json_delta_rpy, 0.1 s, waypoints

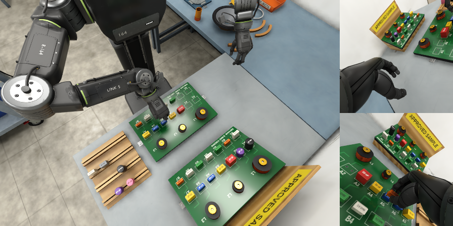R 437 -61 77, 0 -1 -100, 99 15 0, 5, tips 13 29 104, 20 47 106, 6 47 106, -9 35 48, -18 35 43. L 382 327 153, 0 0 -100, -97 25 0, 39, tips 12 -14 105, 20 -65 106, 5 -65 105, -8 -33 56, -18 -32 50. Base. Camera 658 -136 702, -32 15 -94, 48 88 -2

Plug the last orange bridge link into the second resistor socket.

{"right": {"position": {"x": -66.4, "y": 128.0, "z": -10.0}, "rotation": {"roll": 0.2, "pitch": 0.1, "yaw": -0.4}, "grip": 0.00, "thumb": {"thumb_x": 1.0, "thumb_y": 12.3, "thumb_z": -4.4}, "index": {"index_x": -1.5, "index_y": -6.8, "index_z": -2.5}, "middle": {"middle_x": -0.5, "middle_y": -6.6, "middle_z": -3.7}, "ring": {"ring_x": -0.2, "ring_y": 0.0, "ring_z": 0.1}, "little": {"little_x": 0.3, "little_y": 0.0, "little_z": -0.2}}, "left": {"position": {"x": -0.1, "y": -0.2, "z": 0.4}, "thumb": {"thumb_x": 0.5, "thumb_y": 0.9, "thumb_z": -0.1}, "index": {"index_x": 0.1, "index_y": -0.5, "index_z": -0.1}, "middle": {"middle_x": -0.1, "middle_y": -0.7, "middle_z": -0.4}, "little": {"little_x": 0.2, "little_y": 0.0, "little_z": 0.1}}, "base": {"forward": 0.2, "left": 0.0, "turn_left": 0.0}}
